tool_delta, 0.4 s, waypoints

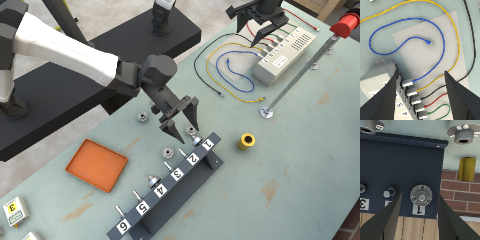R 17 537 189, 64 35 -68, 72 2 69, 56. L 218 494 525, 2 100 2, -50 -1 86, 75. Camera 638, -1 92 40, 100 2 0

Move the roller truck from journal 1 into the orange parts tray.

R492502521500500500500 L501500500500500501500
